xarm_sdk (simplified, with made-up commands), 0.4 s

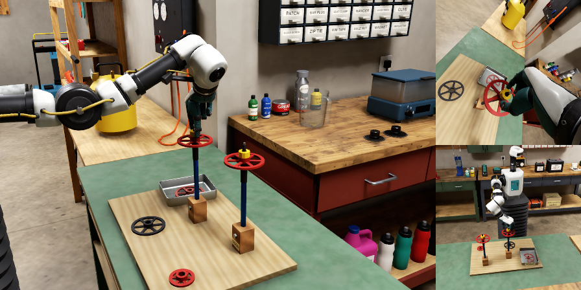R 656 -240 303, -1 0 -100, 31 95 0, 20, tips 15 22 124, 15 72 125, 6 43 74, -10 40 66, -22 39 60. Base. Camera 129 -1136 650, 52 78 -35, 83 -56 -1
arm.set_servo_cartesian([655.6, -240.2, 302.7, 179.9, -0.6, 161.8])
arm.set_gripper_position(175)
arm.move_thumb(14.7, 22.4, 124.3)
arm.move_index(14.8, 71.5, 125.1)
arm.move_middle(6.2, 43.0, 73.7)
arm.move_ring(-10.0, 40.1, 65.8)
arm.move_little(-21.7, 39.0, 59.7)
base.move(0.0, 0.0, 0.0)

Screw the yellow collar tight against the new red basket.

arm.set_servo_cartesian([655.6, -240.2, 302.2, 180.1, -0.5, 162.0])
arm.set_gripper_position(121)
arm.move_thumb(14.7, 27.4, 124.3)
arm.move_index(14.8, 67.5, 125.1)
arm.move_middle(6.1, 43.2, 74.0)
arm.move_ring(-10.1, 40.3, 65.8)
arm.move_little(-21.0, 39.6, 59.0)
base.move(0.0, -0.2, 0.0)
